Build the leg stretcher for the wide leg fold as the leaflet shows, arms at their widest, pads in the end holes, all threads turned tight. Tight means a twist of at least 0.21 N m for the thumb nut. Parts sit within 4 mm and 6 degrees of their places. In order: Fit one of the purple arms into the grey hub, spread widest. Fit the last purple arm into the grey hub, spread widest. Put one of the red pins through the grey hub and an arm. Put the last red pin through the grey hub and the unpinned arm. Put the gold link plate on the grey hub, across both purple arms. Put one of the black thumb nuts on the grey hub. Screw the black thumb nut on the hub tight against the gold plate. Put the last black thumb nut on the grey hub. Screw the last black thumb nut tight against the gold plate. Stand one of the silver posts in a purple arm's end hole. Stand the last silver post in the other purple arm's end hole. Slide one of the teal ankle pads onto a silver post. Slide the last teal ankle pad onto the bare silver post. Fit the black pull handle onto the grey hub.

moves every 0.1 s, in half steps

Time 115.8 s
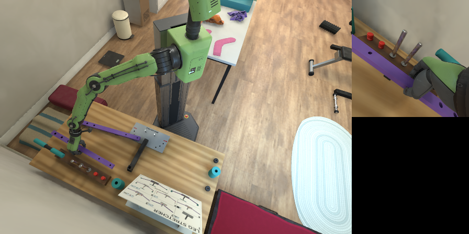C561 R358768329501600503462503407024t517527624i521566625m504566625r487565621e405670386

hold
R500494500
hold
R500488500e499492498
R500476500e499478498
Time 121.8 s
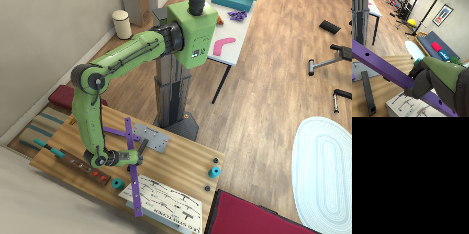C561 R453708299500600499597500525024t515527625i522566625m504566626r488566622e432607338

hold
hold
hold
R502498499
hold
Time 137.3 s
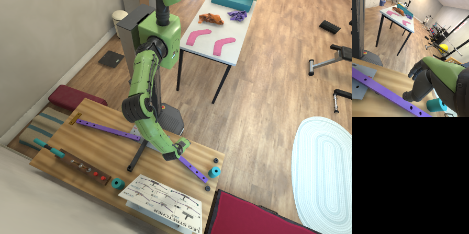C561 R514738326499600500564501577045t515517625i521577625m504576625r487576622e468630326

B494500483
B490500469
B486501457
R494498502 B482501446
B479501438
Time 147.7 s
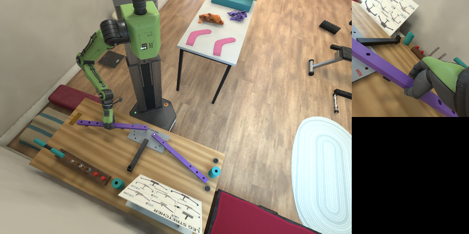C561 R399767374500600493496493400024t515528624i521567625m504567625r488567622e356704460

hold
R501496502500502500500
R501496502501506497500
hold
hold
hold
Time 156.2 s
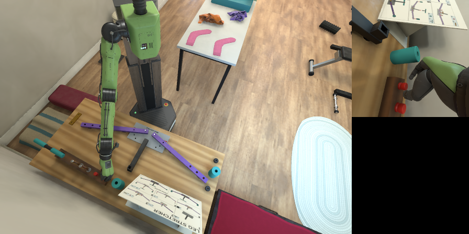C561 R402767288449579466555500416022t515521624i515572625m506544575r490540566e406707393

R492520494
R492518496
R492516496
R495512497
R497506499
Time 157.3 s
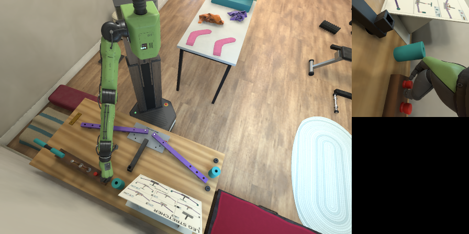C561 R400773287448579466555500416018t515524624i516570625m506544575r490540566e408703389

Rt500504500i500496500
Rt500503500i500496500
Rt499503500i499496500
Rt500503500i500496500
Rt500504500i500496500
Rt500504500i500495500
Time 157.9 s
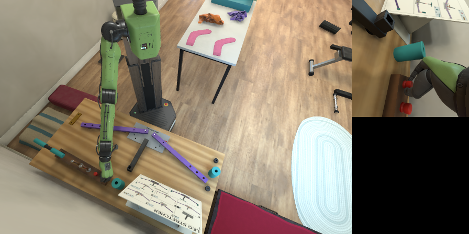C561 R400773287448579466555500416010t515529624i515565625m506544575r490540566e408703389

Rt500501500i500499500
Rt501512496i502487495m500500498r500500498
Rt503525490i505475489m500500497r500500497
Rt504533485i506468484m500500497r500500497
R500492500m500500497r500500497
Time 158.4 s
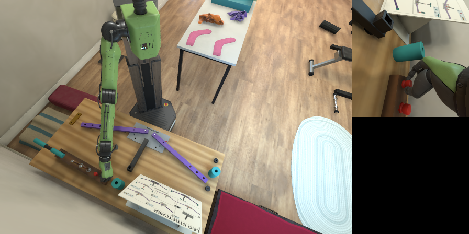C561 R400772287449579466555500416006t515532624i520561625m506544572r490540563e408703389

R499486503502502499500m500500497r500500497
R498474501t506532486i503470485m500500497r500500497
R498470501500502500500t505525490i503477490m500500497r500500497
R500466500t505517494i502484495m500500497r500501497
R501462502500502500500t503514495i501488496m500500497r500501497
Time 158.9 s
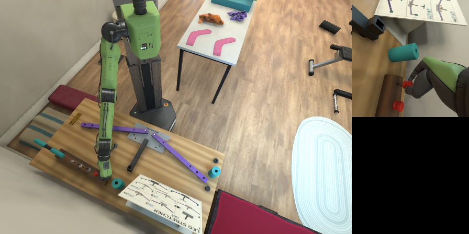C561 R400766287448579467553500415007t516531624i516562625m506544567r490541558e406706392

R506460513m500500497
R514462529t502514496m500500497r500501498
R526466557500498500500
R534474581500494500500t502515495i503484494m500501498r500501499
R544484604500490500500t502519493i503481493r500501499
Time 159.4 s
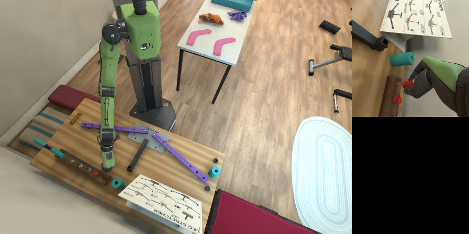C561 R405757301449579466555500417007t516531624i516562625m506545563r490542556e400715405

R549488614500486500500t502523491i504478491
R554492621502484499500t502526490i504475490
R555494625502482499500t502529488i505472488
R554496627500478500500t503531486i503469485
R553498626500476500500t508531486i499470484
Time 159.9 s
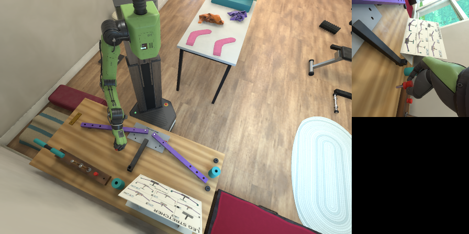C561 R417755329454579459566500425005t511533623i519561625m506545563r490543555e393724432

R553498626502476499500t511531486
R553500626502476499500
R552504624502476499500i506471485
R548510617500478500500
R540520598500482500500
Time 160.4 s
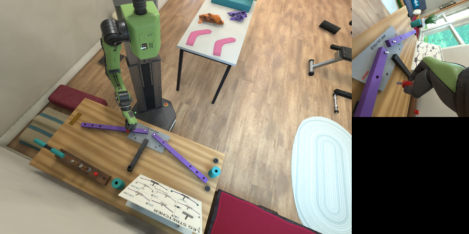C561 R431756363464579450581500442007t518531624i516561625m506545563r490543555e395727461

R532530576500486500500
R521534544t502529487i505474488
R510534518t500521492i503481493m500500499r500501500
R504522505t499514495i502488496
R501510502t499514496
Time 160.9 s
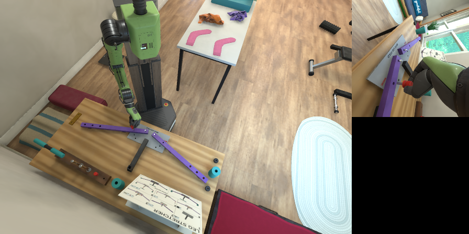C561 R434763371467579449584500446007t518531624i515562625m506545562r490544555e399725473

R501502502500500500500
Rm500500501
R502500499
hold
hold
hold
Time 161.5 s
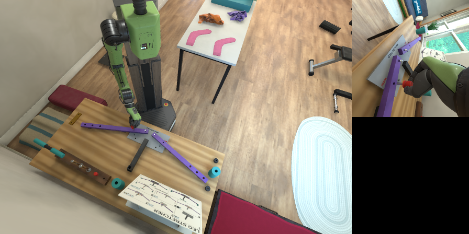C561 R434763371467579449584500446007t517531624i515562625m506545563r490544555e399725473

R502500499503500503500
R502500499508498506500
R504500499509498508500
R502500499509496508500
R502500499506498504500t499514495i502486495
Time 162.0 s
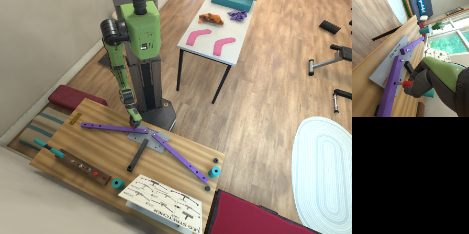C561 R435763371464580453585507448007t517531624i515562625m506545563r490544555e402726471

hold
hold
hold
hold
R500504500
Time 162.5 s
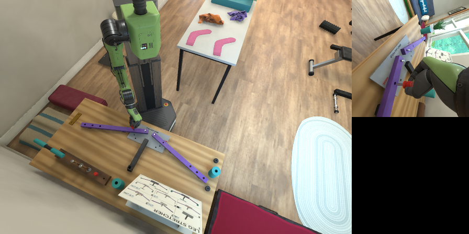C561 R435763371463581453585508448007t515531624i515562625m506545563r490544555e402726470

R498510501
R499512503
R501512502
R500514500
R500516500
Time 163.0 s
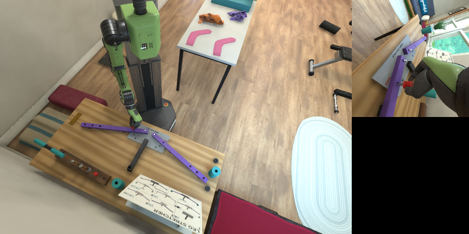C561 R435766371464581453585508448007t514531624i515562625m507545563r490544555e402726471

R498524501500498500500t503516495i503485495
R499532503t505519494i503481493
R498532501t504522492i504478491
R500526500t502520493i503479492
R500514500t501513496i502486496m500500499
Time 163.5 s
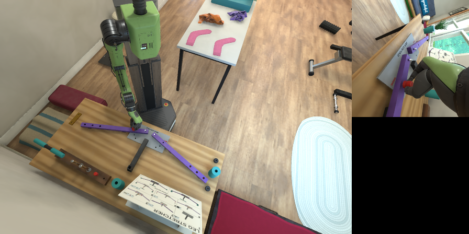C561 R435773371464580453585508448007t516532624i515562625m507545563r490544555e402726471

R500506500
Rt502516495i503485495
Rm500500501
Rt502519493i503481493
Rt502523491i503478491
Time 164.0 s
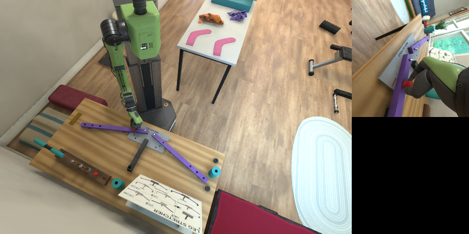C561 R435773371464580453585508448007t515531624i515562625m507545563r490544555e403726471

Rt503526490i504475490
Rt503529488i505472487
Rt503523491i504477491
Rt501508498i499491497
Rt500499500i498501500
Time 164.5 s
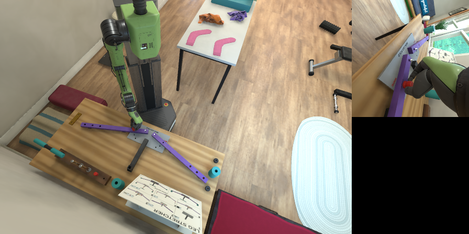C561 R435773371464580453585508448008t515531624i516562625m507545563r490544555e403726471

Rt500498500i499503500
Rt500497500i499504500
Rt500496500i499504500
Rt500493500i499507500m500499505r500498504
Ri500506500m500499506r500499505
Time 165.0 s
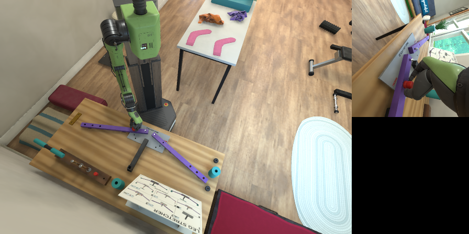C561 R435773371464580453585508448017t515524624i515569625m507544565r490542557e402726471

Rm500500506r500499505
Rm500500506r500499506
R501496502m500500505
R503484503r500499504
R506470506500498500500r500499502
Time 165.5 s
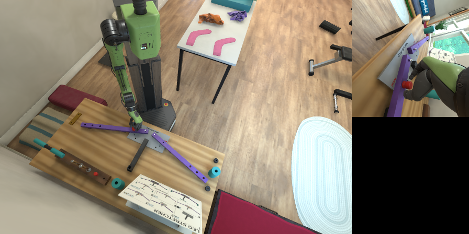C561 R435772372464580453585508448021t515522624i515572625m507544573r490541564e403726472

R506458506m500500501r500499502
R502454499
R487456468497500505500
R469460434497504510500
R454472408497508510500
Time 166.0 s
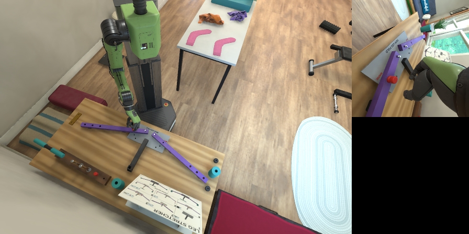C561 R432760364460578452584511447021t515522624i515572625m507544574r490540566e400727465

R445482394494514508500
R440490392496516508500
R440490392496520506500
R440492392494522502500
R440494392496524499500
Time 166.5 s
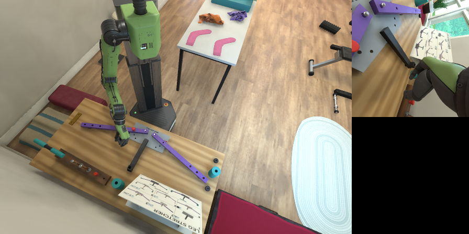C561 R416758336449574457574512434021t515522624i515572625m507544574r490540566e392726439

R438496392495524497500
R438496392494526496500
R436498393495526491500
R437500395494528489500
R439508402494526489500
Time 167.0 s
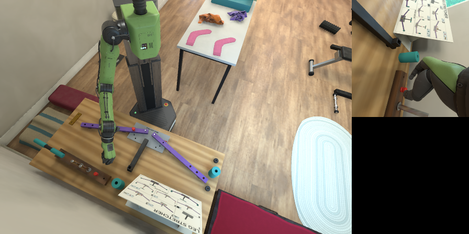C561 R400758308445576467556505417021t515522624i515572625m507544574r490540566e393719415

R443514414494522489500
R455520437495516491500
R467522458496510495500
R480526479
R489524491
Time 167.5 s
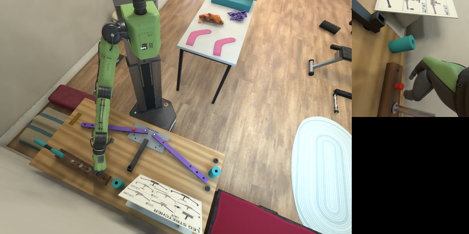C561 R391763295446579471547500412021t515522624i515572625m507544574r490540566e396711401

R495516497500500500500
hold
hold
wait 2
R497512497
R493524492
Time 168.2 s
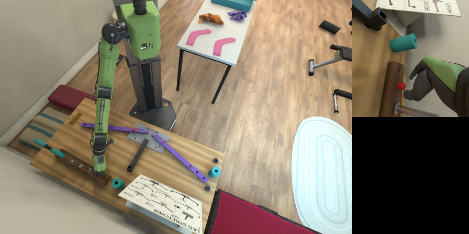C561 R390765295446579471547500412021t515522624i515572625m507544574r490540566e397711400

R490530491
R491528492
R490524495
R492520494
R495512497
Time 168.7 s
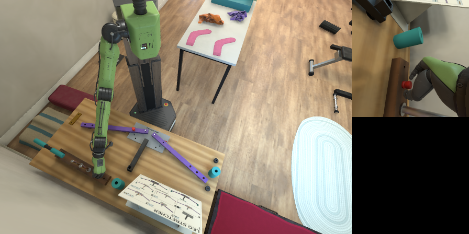C561 R387772293446579471547500412021t515522624i515572625m507544574r490540566e400708396

hold
hold
Rt501503500i500497500
Rt501504500
Ri499496500
Rt500503500i500497500
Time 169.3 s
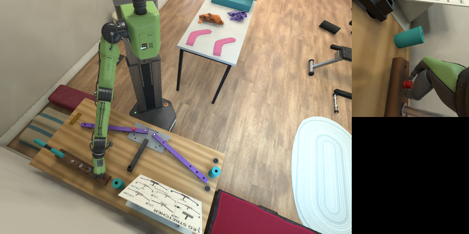C561 R387773293446579471547500412016t515526624i515569625m507544574r490540566e400707395

Rt500503500i500496500
Ri500496500
Rt500503500i500496500
Ri500496500
Rt499503500i500496500
Ri500496500
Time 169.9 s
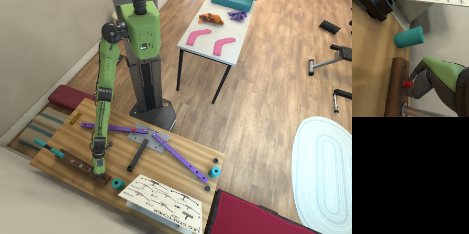C561 R387773293446579471547500412010t515529624i515564625m507544574r490540566e400708396

Rt501510498i502489497m500500499r500500499
Rt503523492i504477491m500500497r500500497
R500498500t504533485i506469484
R500488500m500500497r500500497
R500476500t504533485i506468484m500500497r500500497
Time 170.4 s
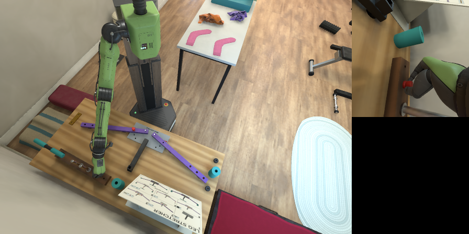C561 R387772293446579471547500412006t515532624i516561625m507544571r490540563e399708396

R500466500500502500500t504532486m500500497
R502460499500504500500m500500497r500500497
R507454502
R519448506500502500500m500500497r500501497
R547442514499496498500
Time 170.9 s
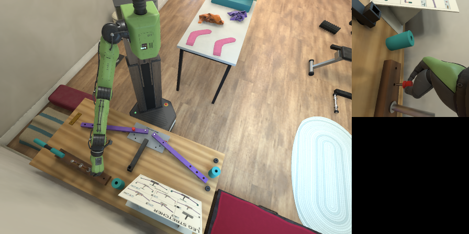C561 R389761293445579472545500411006t515531624i516561625m507544567r490540559e396710399

R578442524501490497500m500500497r500501498
R601448531502484499500
R609454535502480499500m500501498r500501498
R610460537502478499500
R607462536502478499500
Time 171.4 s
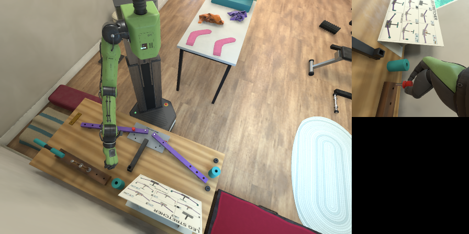C561 R410749300449579466556500417006t515531624i516561625m507545563r490542556e402716406

R595468531502480499500
R581474527502482499500
R562480521502486499500
R543486515501490497500
R523492507
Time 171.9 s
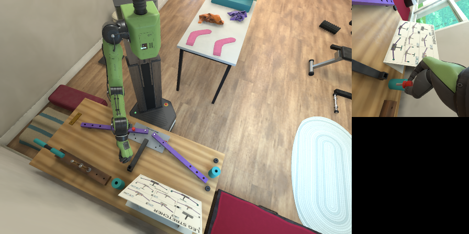C561 R432742308456580460569501427007t515531624i516561625m507545563r490542556e411719409

Rt505533485r500501500
hold
hold
B499500501
B491500511
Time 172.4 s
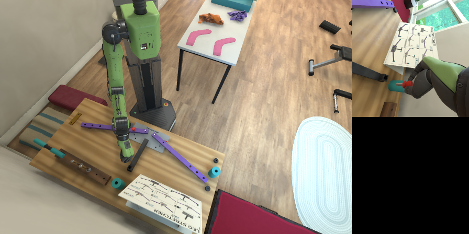C561 R433742308457580460569501428007t516532624i516561625m507545563r490543556e412719409

B476499530
R499498504 B461498552
R501494510 B455497566
R503494508498498501500 B459497561
B472497545
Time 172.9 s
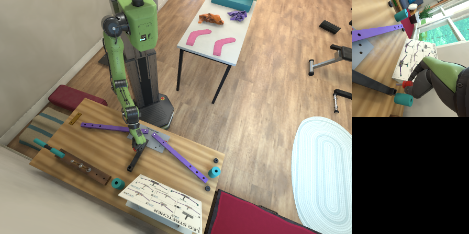C561 R451741326463580453579500439007t516532624i516561625m507545563r490543556e415719421

R499506492 B489498528
B499498523
B501498531
B500498540
B500498539
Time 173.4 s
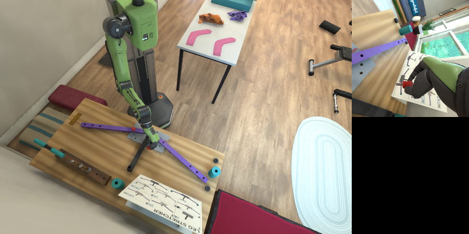C561 R471742328469580449586501449007t516532624i516561625m507545563r490543556e423719421

B499498523
hold
R495500497
hold
Rt506533485
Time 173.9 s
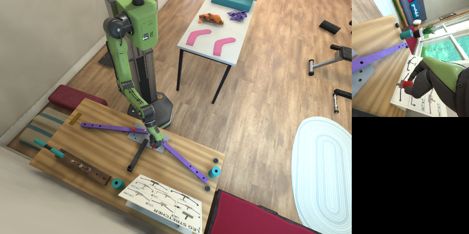C561 R475741329470580448587501451007t516532624i516561625m507545563r490543556e426719420

R503500501500500500500
hold
hold
hold
hold
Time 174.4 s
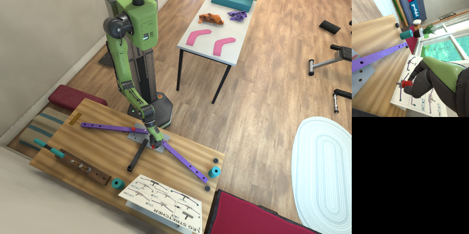C561 R475741329470580448587501451007t518531624i516561625m507545563r490543556e426719420

R503502503 B500500500
R509510514500496500500
R518522530498490501500
R533536548498484501500
R542548562498480501500
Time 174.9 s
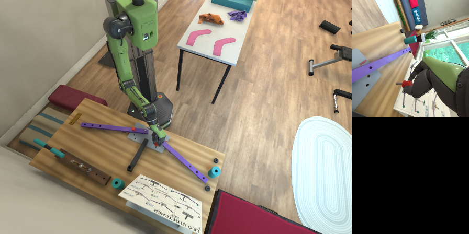C561 R478746334473580446590501456007t518531624i516561625m507545563r490543556e426722426

R545554565498480501500
R540554561499480503500
R531552547499484504500
R522548533499486504500
R512540517
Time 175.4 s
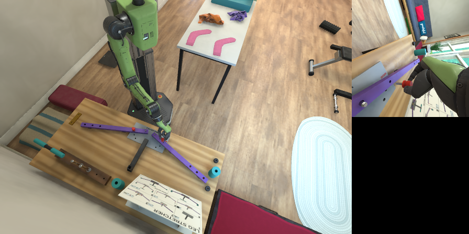C561 R487759348480578441596503471007t518531624i516561625m507545563r490543556e429726438

R506530506
R503516501t502533485
hold
R500500500
hold
hold
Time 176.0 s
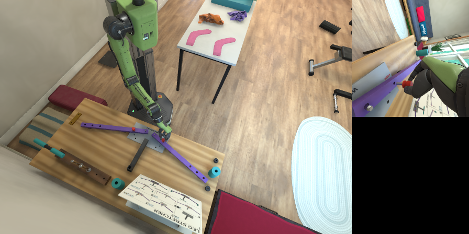C561 R488763348481578441596503472007t517532624i516561625m507545563r490543556e430726439

R500500500
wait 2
R500504500
R500508500
R500510500
R500512500
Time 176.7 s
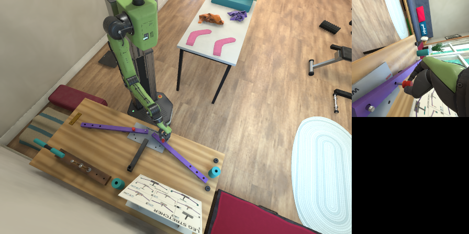C561 R488765348481578441596503472007t517532624i516561625m507545563r490543556e430726439

R500514500
R500518500
R500522500
R500524500
R501524502
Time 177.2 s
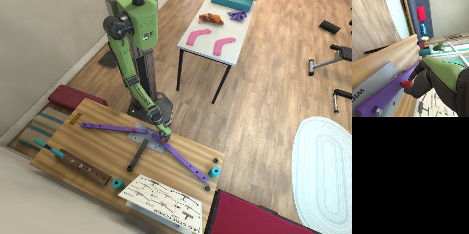C561 R488770348481578441596503472007t517532624i516561625m507545563r490543556e430726439

R501522502
R500516500
hold
hold
hold
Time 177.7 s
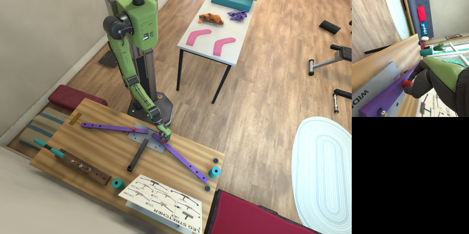C561 R488773348481578441596503472007t517531624i516561625m507545563r490543556e430726439

hold
Rt501517494i502483494
Rt499500500i500499500
Rt500499500i500501500
Rt500498500i500503500
Rt500497500i500503500
Rt500493500i500506500m500499503r500499502
